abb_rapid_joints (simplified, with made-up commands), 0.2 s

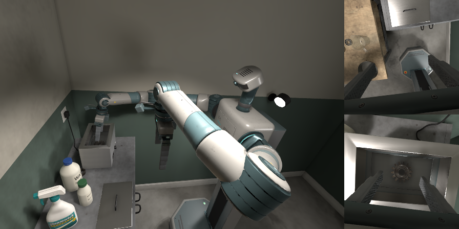R joints 82 27 -73 57 -108 89 -150, 823 -279 181, 17 0 -98, -4 -100 -1, 90. L joints 124 40 -94 110 -59 97 -108, 499 180 438, 0 0 -100, 0 -100 0, 128. Torso joints 830. Camera 601 663 906, -22 -83 -50, -97 19 12
T_ROB_R: MoveAbsJ [82.2,27.4,-72.7,57.5,-108.0,88.6,-149.7], v10, fine, tool0;
T_ROB_R: g_MoveTo 89.8;
T_ROB_L: MoveAbsJ [124.1,39.5,-94.2,110.4,-59.3,97.2,-108.1], v10, fine, tool0;
T_ROB_L: g_MoveTo 128.0;
Set_torso [829.6];

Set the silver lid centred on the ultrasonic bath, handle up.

T_ROB_R: MoveAbsJ [85.2,27.0,-71.8,61.5,-106.7,93.6,-139.2], v300, fine, tool0;
T_ROB_L: MoveAbsJ [124.1,39.5,-94.2,110.3,-59.3,97.2,-108.1], v10, fine, tool0;
